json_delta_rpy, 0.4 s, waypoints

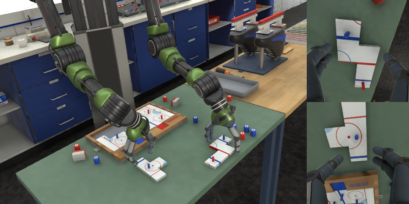R 550 15 50, 0 0 -100, 39 -92 0, 58, tips 0 -38 145, 12 37 147, -12 37 146. L 577 327 27, 0 0 -100, 89 46 0, 103, tips 0 61 146, 12 -59 147, -12 -59 147. Base. Camera 1386 -126 693, -86 21 -46, 29 95 -10

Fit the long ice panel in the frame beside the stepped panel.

{"right": {"position": {"x": 0.0, "y": 0.0, "z": -0.2}, "grip": 0.47, "thumb": {"thumb_x": 0.0, "thumb_y": -0.2, "thumb_z": 0.0}, "index": {"index_x": 0.0, "index_y": -0.2, "index_z": 0.2}, "middle": {"middle_x": 0.0, "middle_y": -0.3, "middle_z": 0.4}}, "left": {"position": {"x": 0.1, "y": 0.2, "z": -8.7}, "thumb": {"thumb_x": 0.0, "thumb_y": 0.1, "thumb_z": 0.3}, "index": {"index_x": 0.0, "index_y": -0.4, "index_z": -0.1}, "middle": {"middle_x": 0.0, "middle_y": -0.4, "middle_z": -0.1}}}
